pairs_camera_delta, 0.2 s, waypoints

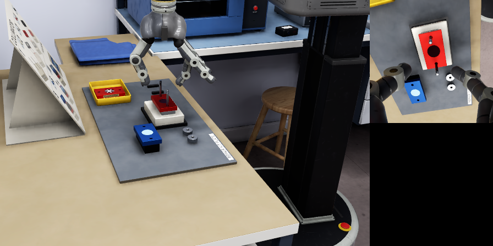R -57 -117 1255, -3 89 46, 100 -1 9, 65, tips 0 -45 176, 30 119 162, 0 43 178, -30 121 160. Camera 1458, 3 -88 -47

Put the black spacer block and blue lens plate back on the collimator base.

position x=-9 y=+13 z=-43 rotation rx=-0.6 ry=+17.7 rz=+9.2 grip=+32 thumb thumb_x=+0 thumb_y=-17 thumb_z=+0 index index_x=+0 index_y=+4 index_z=-3 middle middle_x=+0 middle_y=+17 middle_z=+0 ring ring_x=+0 ring_y=+5 ring_z=-4
